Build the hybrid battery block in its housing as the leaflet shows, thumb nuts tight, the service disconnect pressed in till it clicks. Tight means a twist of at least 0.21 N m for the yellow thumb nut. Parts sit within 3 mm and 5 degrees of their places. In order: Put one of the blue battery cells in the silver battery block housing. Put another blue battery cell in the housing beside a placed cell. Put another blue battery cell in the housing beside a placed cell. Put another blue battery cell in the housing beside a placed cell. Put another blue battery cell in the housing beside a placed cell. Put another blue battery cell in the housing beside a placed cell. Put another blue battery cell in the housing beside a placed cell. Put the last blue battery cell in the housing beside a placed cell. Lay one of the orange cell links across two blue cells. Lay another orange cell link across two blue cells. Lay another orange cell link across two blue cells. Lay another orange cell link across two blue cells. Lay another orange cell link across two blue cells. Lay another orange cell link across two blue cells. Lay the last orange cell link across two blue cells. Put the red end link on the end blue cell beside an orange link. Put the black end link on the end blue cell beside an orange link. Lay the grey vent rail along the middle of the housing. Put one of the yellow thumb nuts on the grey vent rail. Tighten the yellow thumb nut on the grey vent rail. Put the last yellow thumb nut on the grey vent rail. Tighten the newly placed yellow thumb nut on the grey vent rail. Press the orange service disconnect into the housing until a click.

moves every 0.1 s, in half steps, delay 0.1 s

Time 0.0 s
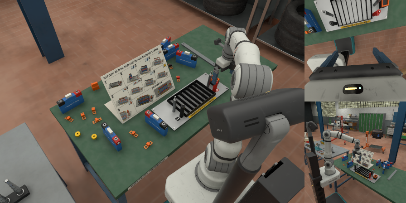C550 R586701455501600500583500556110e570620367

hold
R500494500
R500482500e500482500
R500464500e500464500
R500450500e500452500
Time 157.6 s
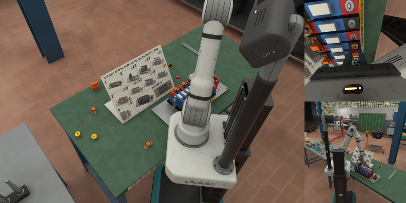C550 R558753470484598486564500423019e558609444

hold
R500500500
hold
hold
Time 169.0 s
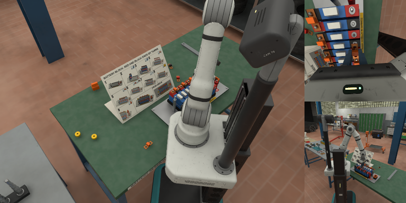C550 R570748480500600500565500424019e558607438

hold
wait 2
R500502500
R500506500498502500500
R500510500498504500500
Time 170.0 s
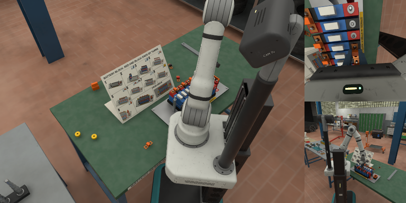C550 R570751480500600499564500423019e559609442

R500512500
R500510500
R500506500
hold
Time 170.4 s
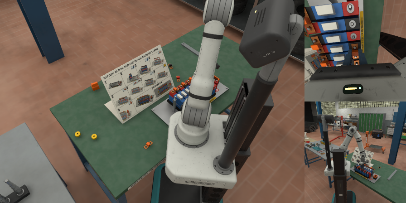C550 R570753480500600499564500423019e559610444

hold
R500502500498500500514
R500500500500500500509
hold
hold
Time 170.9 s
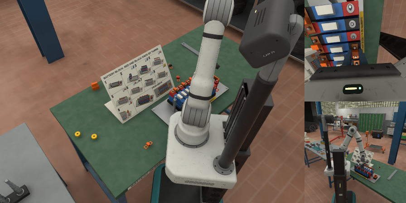C550 R570753480500600500564500423028e559610444

hold
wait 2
R500490500
R500476500
R500458500
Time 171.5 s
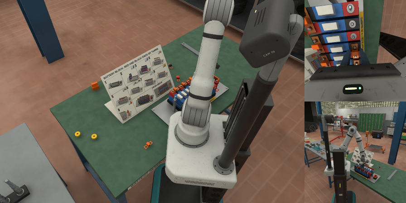C550 R570752480500600500564500423028e559609444

R500446500
R498450500
R498466500
R500484500
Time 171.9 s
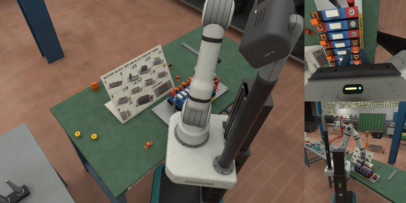C550 R570743480500600500564500423028e556605434

hold
hold
hold
B498500497
B491500489
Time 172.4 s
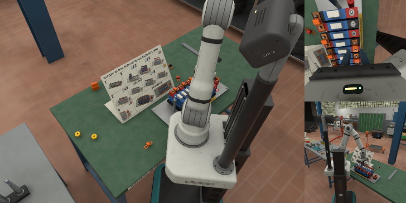C550 R570741480500600500564500423028e556605432

B481500475
B471501458
B462502443
B456503430
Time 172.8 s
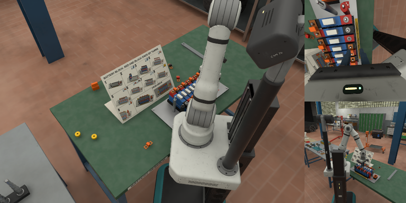C550 R579741479500600500562500421028e563605431

R504500499 B453504422
B453504419
B456505419
B461507428
